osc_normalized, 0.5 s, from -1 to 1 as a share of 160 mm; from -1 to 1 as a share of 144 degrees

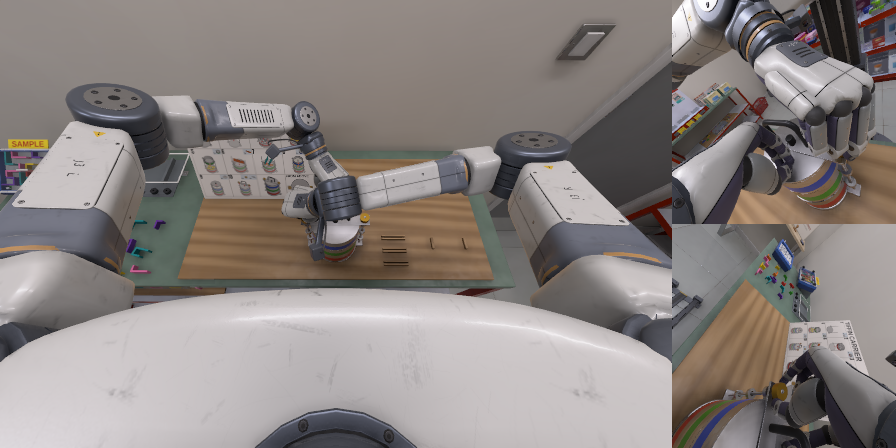R 397 83 193, 27 -7 -96, 26 96 0, 10, tips 15 29 124, 15 64 126, 6 44 70, -9 40 61, -21 40 55. L 444 18 184, -21 -2 -98, 69 70 -16, 0, tips 16 -46 121, 23 -54 124, 6 -52 121, -10 -43 56, -22 -42 51. Base. Head 0 63. Camera 108 0 719, 46 0 -89, 0 -100 0

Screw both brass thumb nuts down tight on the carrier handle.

[0.001, -0.001, -0.002, 0.004, 0.000, -0.116, 1.00, 0.001, 0.011, -0.004, -0.003, -0.016, -0.009, 0.001, 0.001, -0.030, -0.005, 0.005, -0.026, -0.005, 0.005, -0.022, 0.000, 0.000, 0.000, 0.000, 0.000, 0.000, 1.00, 0.000, 0.033, 0.008, 0.007, -0.012, 0.001, 0.000, -0.006, 0.006, 0.000, 0.000, 0.000, 0.000, 0.000, 0.000, 0.000, 0.000, 0.000, 0.000, 0.000]
